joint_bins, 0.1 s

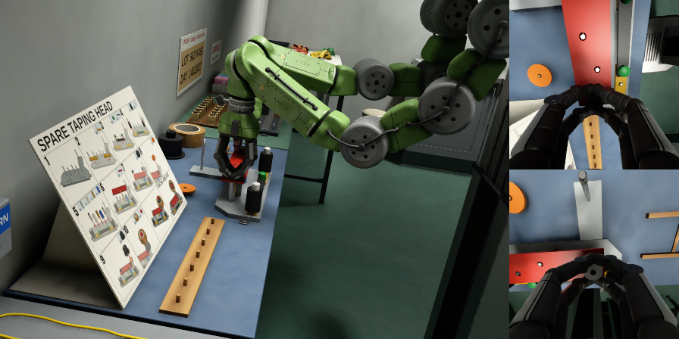R joints -11 -4 76 30 135 127 -123, 542 -112 89, 0 0 -100, -3 -100 0, 0, tips 19 -3 144, 18 3 144, -18 4 146, -18 -7 145. L joints -16 19 21 77 109 160 120, 542 65 89, 0 0 -100, -100 10 0, 0, tips 19 5 146, 18 -6 146, -18 -5 145, -18 6 146. Torso joints 774. Base. Camera 415 1181 525, 7 -93 -35, -98 -12 13

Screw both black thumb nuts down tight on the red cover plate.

128 129 122 135 125 132 165 0 128 128 128 128 128 128 128 128 128 128 128 128 128 125 136 122 131 124 92 0 128 128 128 128 128 128 128 128 128 128 128 128 128 128 128 128
